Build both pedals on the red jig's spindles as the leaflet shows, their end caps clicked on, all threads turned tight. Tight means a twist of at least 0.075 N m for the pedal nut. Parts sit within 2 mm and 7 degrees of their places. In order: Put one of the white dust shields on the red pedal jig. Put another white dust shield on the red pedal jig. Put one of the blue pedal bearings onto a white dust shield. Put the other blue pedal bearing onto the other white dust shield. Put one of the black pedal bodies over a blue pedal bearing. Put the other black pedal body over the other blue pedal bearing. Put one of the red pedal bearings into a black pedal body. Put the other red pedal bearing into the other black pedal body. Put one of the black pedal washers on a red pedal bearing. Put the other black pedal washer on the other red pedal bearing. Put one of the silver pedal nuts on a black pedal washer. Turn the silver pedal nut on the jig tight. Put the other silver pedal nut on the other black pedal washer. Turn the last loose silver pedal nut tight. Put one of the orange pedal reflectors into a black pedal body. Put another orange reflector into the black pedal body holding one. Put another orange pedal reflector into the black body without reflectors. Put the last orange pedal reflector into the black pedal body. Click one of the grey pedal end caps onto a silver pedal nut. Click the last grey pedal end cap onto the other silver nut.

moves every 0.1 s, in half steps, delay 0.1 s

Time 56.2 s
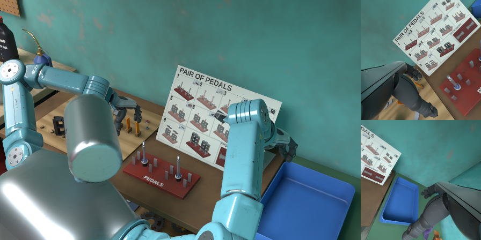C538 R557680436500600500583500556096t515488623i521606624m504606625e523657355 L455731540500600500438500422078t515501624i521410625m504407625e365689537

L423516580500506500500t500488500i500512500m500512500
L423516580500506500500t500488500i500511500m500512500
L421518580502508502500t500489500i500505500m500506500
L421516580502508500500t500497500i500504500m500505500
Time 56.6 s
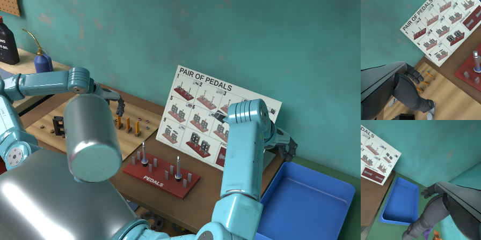C538 R557680436500600500583500556096t515488623i521606624m504606625e523657355 L439734557500600499434500425049t515487624i521423625m504421625e350703531

L424516578502506500500t500497500m500503500
L424516578500506500500i500503500m500501500
L423514580500508502500t501485497i500510498m500504499
L424516578500508502500t500499500i500501500m500500501
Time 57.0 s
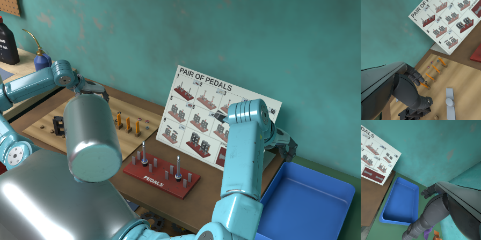C538 R557680436500600500583500556096t515488623i521606624m504606625e523657355 L423738573501600499430500429042t515482624i521427625m504424625e343710525

L428514576502506500500t500501500i500497500m500501500
L438514563502506500500i500494501
L453510545
L475506525
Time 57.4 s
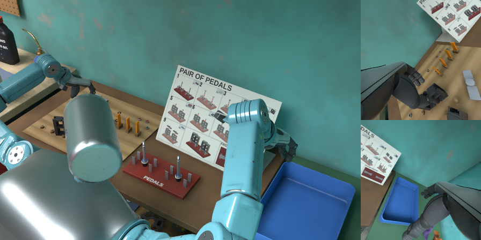C538 R557680436500600500583500556096t515488623i521606624m504606625e523657355 L409740588501600500426500432040t515481624i521426625m504426625e341712524

hold
hold
hold
hold
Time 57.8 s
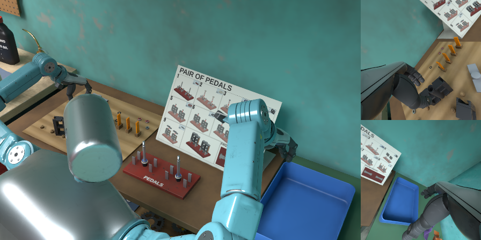C538 R557680436500600500583500556096t515488623i521606624m504606625e523657355 L407741589500600500426500432040t515481624i521426625m504426625e341712524

L508514496
L514528493
L512534493
L506532496500502500500
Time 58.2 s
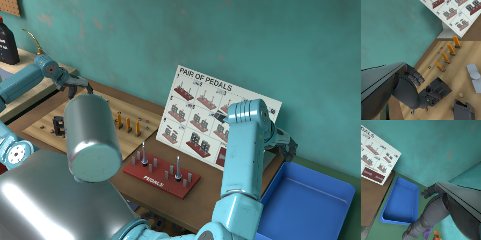C538 R557680436500600500583500556096t515488623i521606624m504606625e523657355 L409745589500600500426500432040t515481624i521426625m504426625e341713523

L502530498
L500528498
L500516500
hold
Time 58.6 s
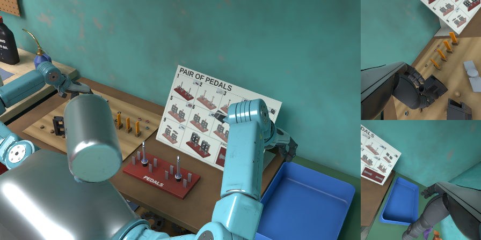C538 R557680436500600500583500556096t515488623i521606624m504606625e523657355 L409751588500600500426500433040t515481624i521426625m504426625e340713523

hold
hold
Lt500495500i500505500m500504500
hold
Li500505500m500504500
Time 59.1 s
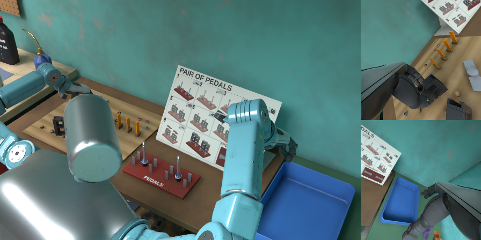C538 R557680436500600500583500556096t515488623i521606624m504606625e523657355 L409751588500600500426500433034t515478624i521429625m504428625e340713523

Lt500496500i500505500m500504500
Lt500496500i500505500m500504500
Li500505500m500504500
Lt500496500i500506500m500504500
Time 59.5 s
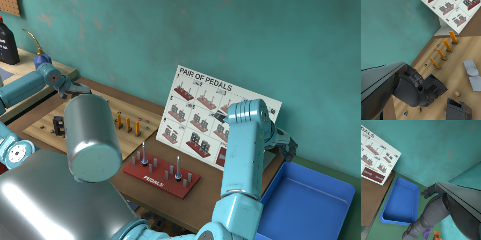C538 R557680436500600500583500556096t515488623i521606624m504606625e523657355 L409751588500600500426500433025t515474624i521435626m504433625e340713523

Lt500496500i500505500m500504500
Lt500496500i500506500m500504500
Lt500501500i500500499m500504500
L500502500i500500499m500504500
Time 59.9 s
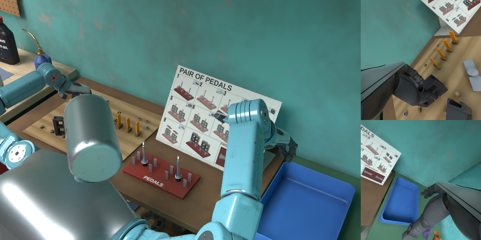C538 R557680436500600500583500556096t515488623i521606624m504606625e523657355 L409751588500600500426500433019t515472625i521438626m504437625e340713523

Lm500504500
Lt500495499i500503500m500499500
Lt501489497i500507498m500500499
Lt501486497i500508498m500501499
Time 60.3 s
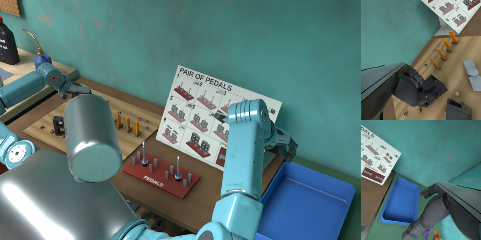C538 R557680436500600500583500556096t515488623i521606624m504606625e523657355 L409751588500600500426500433018t515472624i521439625m504438625e340713523

Lt501489498m500503499
Lm500504499
Li499508498
hold
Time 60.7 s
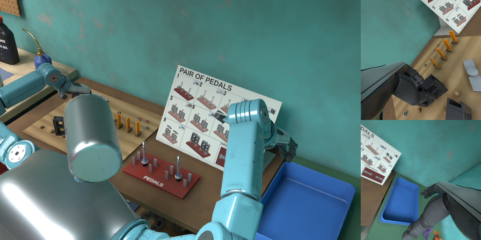C538 R557680436500600500583500556096t515488623i521606624m504606625e523657355 L409751588500600500426500433017t515471624i521439626m504439625e340713523

hold
L500500500
hold
L500494500
L500480500
L510466493
L529456476500498500500
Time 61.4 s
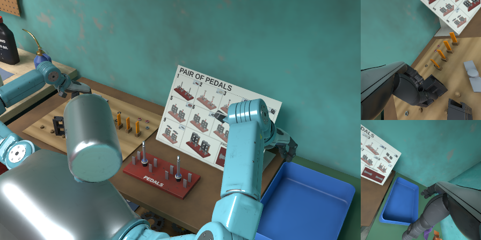C538 R557680436500600500583500556096t515488623i521606624m504606625e523657355 L410747588500600500426500433017t515471624i521439626m504439625e341713523

L550454459500494500500t501489497
L569462444500492500500t501487496i499509497m500504498
L580468434500494500500t501486496
L582472432500494500500t501485496i499510496
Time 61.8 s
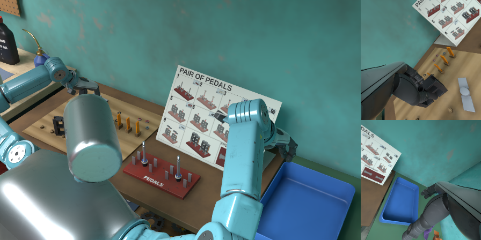C538 R557680436500600500583500556096t515488623i521606624m504606625e523657355 L423739577500600501429500430016t515470624i521439626m504439625e344709526

L582472432498492500500
L582472432498492500500
L582470432500492500500e552454531
L582470430500494500500e558444529
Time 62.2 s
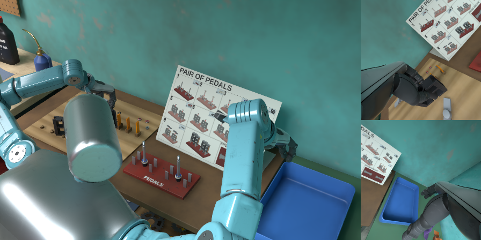C538 R557680436500600500583500556096t515488623i521606624m504606625e523657355 L440733563500600500433500426016t515470624i521440625m504439625e353702533

L582470432500494498500
L582472432498492498500
L582472432498492500500
L582470432500492500500
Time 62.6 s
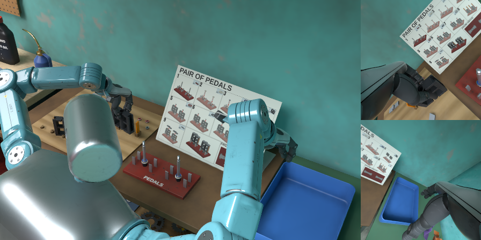C538 R557680436500600500583500556096t515488623i521606624m504606625e523657355 L457727549500600500437500422016t515470624i521440625m504439625e369690539

L582470432500492500500e596438505
L582470432500494500500e598438495
L582470432500494500500e601444488
L582472432500492498500e601450480
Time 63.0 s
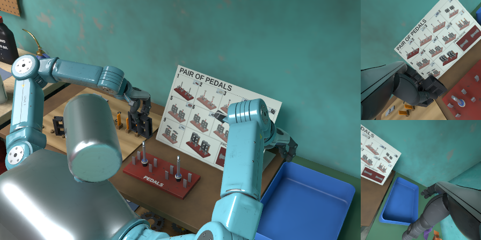C538 R557680436500600500583500556096t515488623i521606624m504606625e523657355 L475721535500600500441500419016t515470624i521440625m504439625e390678539

L582472432500492498500e602454472
L582470430500494498500e600458464
L580470432500494500500
L580472432500492500500
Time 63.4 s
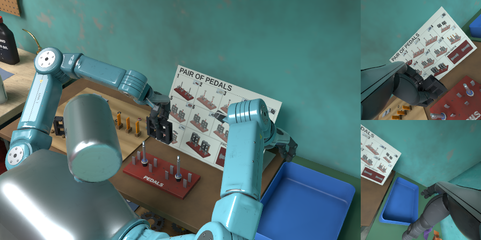C538 R557680436500600500583500556096t515488623i521606624m504606625e523657355 L492715521500600500446500416016t515470624i521440625m504439625e412669531

L565492446
L538522468500496498500
L515534489
hold
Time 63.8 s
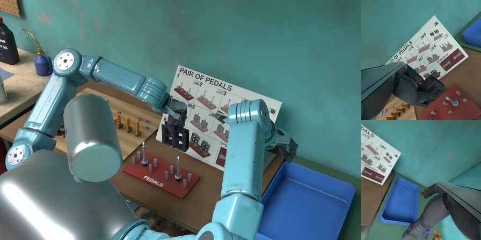C538 R558680436500600500583500556096t515488623i521606624m504606625e523657355 L501717513500600500449500414016t515470624i521440625m504439625e423668527

L500506500
hold
hold
hold
hold
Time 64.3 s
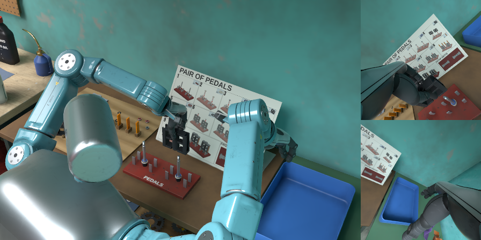C538 R557680436500600500583500556096t515488623i521606624m504606625e523657355 L501718513500600500449500414016t515470624i521440625m504439625e423669527

hold
L507500484498500502500
L514502471498498502500e523492481
L514506471498498502500e521492481
L509510478
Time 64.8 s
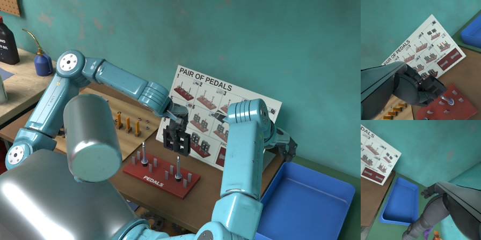C538 R558680436500600500583500556096t515488623i521606624m504606625e523657355 L503718509500600499449499414016t515470624i521440625m504439625e427667524

L505512490
L502514496
L500522500
L500532500
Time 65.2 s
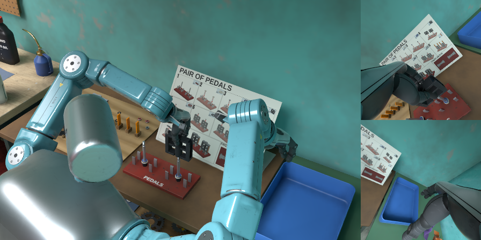C538 R557680436500600500583500556096t515488623i521606624m504606625e523657355 L504721507499600499450499414016t515470624i521440625m504439625e428669524

L500548500
L500560500
L500566500
L500560500e512520507
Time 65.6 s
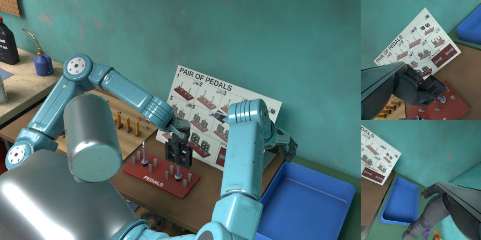C538 R557680436500600500583500556096t515488623i521606624m504606625e523657355 L504734507499600499449498414016t515470624i521440625m504439625e431674526

L500546500
L500534500
L500526500
L500524500
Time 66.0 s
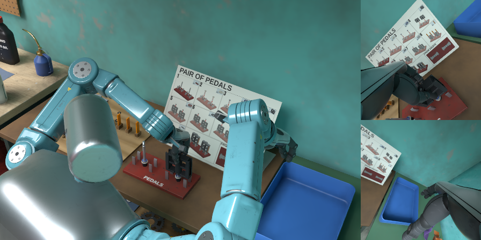C538 R557680436500600500583500556096t515488623i521606624m504606625e523657355 L504741507499600499450498414016t515470624i521440625m504439625e433676527

L500514500
L498508500
hold
hold
hold
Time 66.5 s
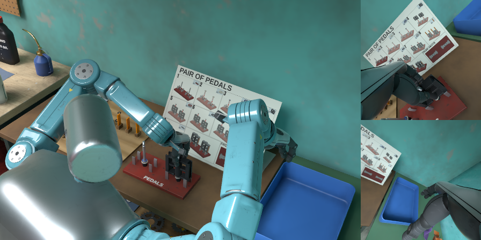C538 R557680436500600500583500556096t515488623i521606624m504606625e523657355 L504743507500600499450499414016t515470624i521440625m504439625e433677527

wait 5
L498504500504500498500
L498502498506500496500
L500502500498500502500
L502504504487500509500
L502504504492500506500t500486496i499510497
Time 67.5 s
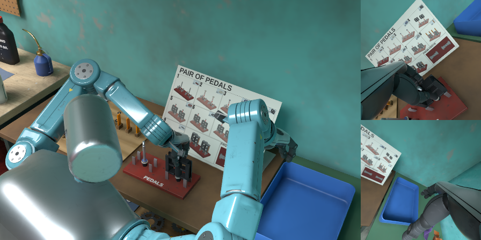C538 R557680436500600500583500556096t515488623i521606624m504606625e523657355 L504743507500600499450499414016t515470624i521440625m504439625e433678528

L498502500500500498500
L496502500502500492500
L496502502498500492500
L500504500502500502500
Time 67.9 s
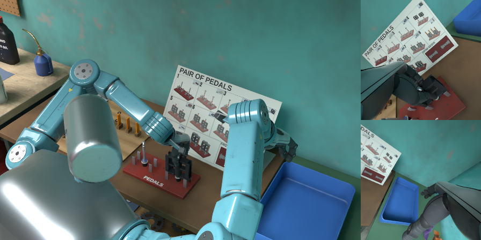C538 R558680436500600500583500556096t515488623i521606624m504606625e523657355 L504743507502600497450498414016t515470624i521440625m504439625e431678529

L504504498507500514500e523488477
L502500498506500508500
L498498500500500498500
L498502502496500494500
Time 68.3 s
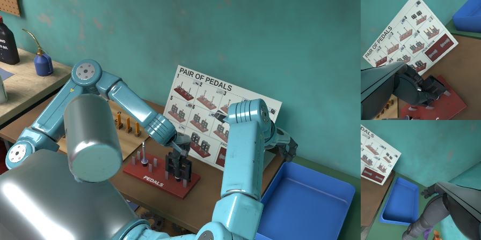C538 R558680436500600500583500556096t515488623i521606624m504606625e523657355 L504743507497600500450498414016t514470624i521440625m504439625e433676526

L500504502
L500504500
hold
hold
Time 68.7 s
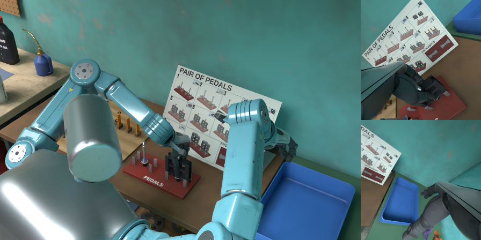C538 R557680436500600500583500556096t515488623i521606624m504606625e523657355 L504744507499600498450498414016t514470624i521440625m504439625e433677527

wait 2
Lt501493498i500505498m501502499
Lt500501500i500501500m500501500
Li500499500m500499500
L500498500t500501500i500498500m500498500
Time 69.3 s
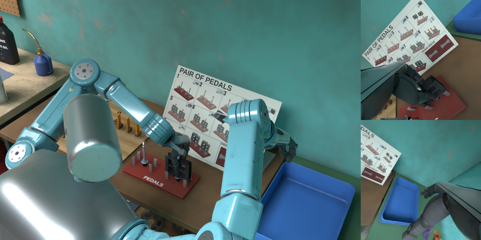C538 R557680436500600500583500556096t515488623i521606624m504606625e523657355 L504744507499600498450498414019t514472625i521439625m504438625e433677527

L500480500t500501500i500497500m500497500
L500454500t500502500i500497500m500497500
L500424502t500508500i500490500m500491500
L492412506500498500500t501509500i500489500m500490500
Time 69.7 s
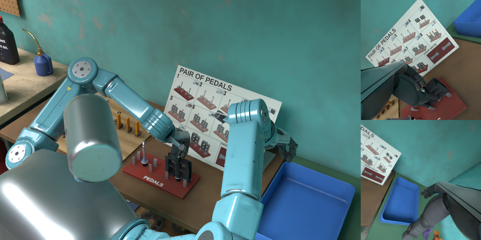C538 R557680436500600500583500556096t515488623i521606624m504606625e523657355 L504735508499600498450498414026t514475625i521434625m504434625e431673526

L461434522500496500500t501506500i500491500
L426466540500492500500e425480524
L405494553500490500500
L399508556500488500500
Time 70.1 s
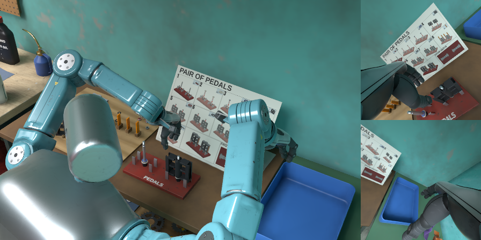C538 R557680436500600500583500556096t515488623i521606624m504606625e523657355 L491726514500600498454499411040t515481625i521426625m504426625e416670531

L399516558502488502500
L401516557502488502500e398520528
L401516557500488502500e395524520
L399516556500488502500e389536518
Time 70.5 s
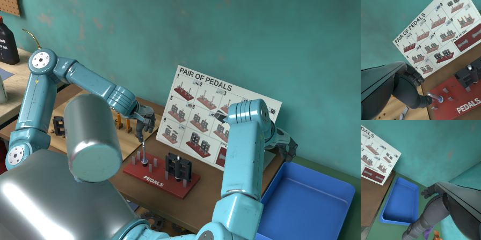C538 R558680436500600500583500556096t515488623i521606624m504606625e523657355 L470729526500600499462499408040t515481625i521425625m504426625e394674537

L399516556500488502500e387542510
L399514556500488500500
L399514556502488500500
L399516556502488502500
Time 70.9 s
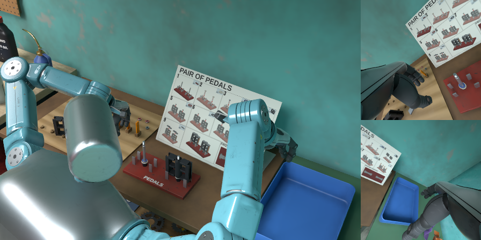C538 R557680436500600500583500556096t515488623i521606624m504606625e523657355 L448732538501600499470500405040t515481625i521425625m504426625e370685537

L399516556500488502500
L399516556500488502500
L399516556502488502500
L401516557502488500500
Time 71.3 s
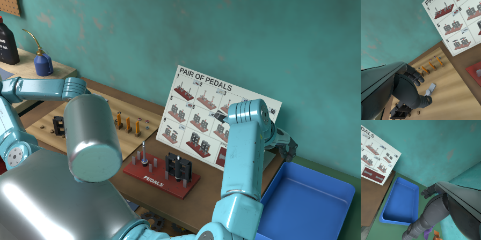C538 R557680436500600500583500556096t515488623i521606624m504606625e523657355 L427736550500600499478499403040t515481625i521425625m504426625e349702530

L401516557500488500500
L399516556500488502500
L399514556502488502500
L403514555502488500500
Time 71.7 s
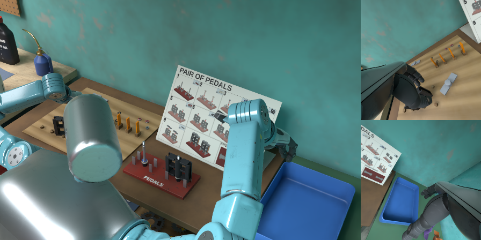C538 R557680436500600500583500556096t515488623i521606624m504606625e523657355 L406739561500600499486499401040t515481625i521425625m504426625e336717518

L417512545502490500500e474544457
L438510535502492502500e487534473
L469506520e497516490
L490502507e498502496
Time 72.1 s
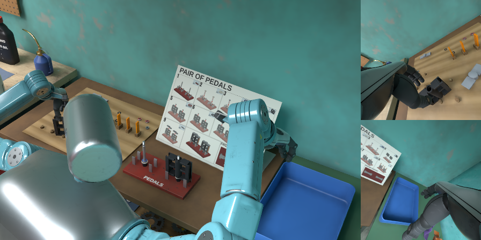C538 R557680436500600500583500556096t515488623i521606624m504606625e523657355 L392741569500600500491500400040t515481625i521425625m504426625e333724511

L500500500500500500500
hold
hold
hold
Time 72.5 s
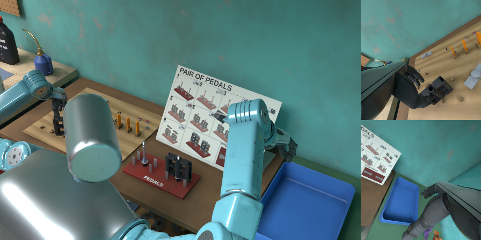C538 R557680436500600500583500556096t515488623i521606624m504606625e523657355 L392741569500600500491500400040t515481625i521425625m504426625e333724511

L510514503
L518526503
L518532503
L510532503500502500500
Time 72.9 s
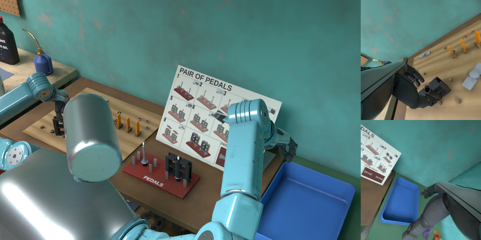C538 R558680436500600500583500556096t515488623i521606624m504606625e523657355 L395745569500600500491500400040t515481625i521425625m504426625e333723512

L504532500
L500528498
L500518500
hold
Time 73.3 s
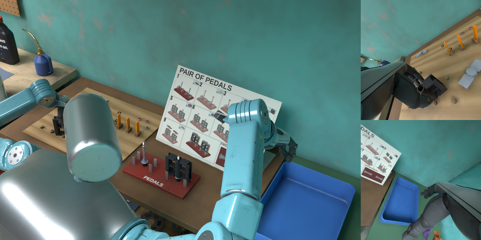C538 R557680436500600500583500556096t515488623i521606624m504606625e523657355 L395751570500600500490500400040t515481625i521425625m504426625e332724510

L500500500
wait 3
Lt500493500i500505500m500505500
hold
Li500505500
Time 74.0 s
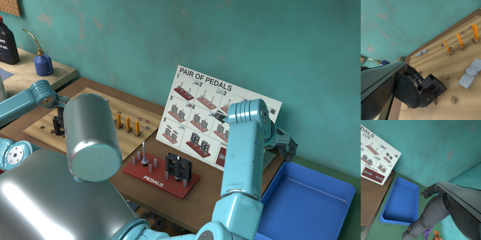C538 R557680436500600500583500556096t515488623i521606624m504606625e523657355 L395751569500600500491500400033t515477625i521429625m504429625e332724510

Lt500495500i500505500m500505500
Lt500495500i500505500m500505500
Li500505500
Lt500495500i500506500m500505500
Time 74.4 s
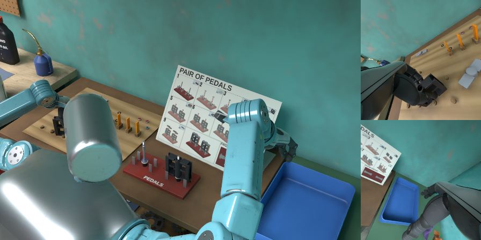C538 R557680436500600500583500556096t515488623i521606624m504606625e523657355 L395751569500600500491500400021t515471625i521434626m504434625e332724510

Lt500496500i500506500m500505500
Lt499500500i500501500
Lt500496499i500503499m501500500
Lt501489497i500506498m501501499
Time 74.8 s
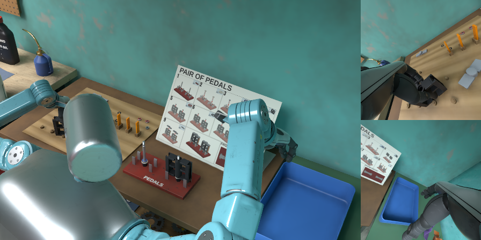C538 R557680436500600500583500556096t515488623i521606624m504606625e523657355 L395751569500600500491500400019t515471625i521437626m504437626e332724510

L500494500t501484495i500509497m500502498
L500480500t501488496i500507497
L512464495500502500500t501488496i499509497m500505498
L533452484500506500500
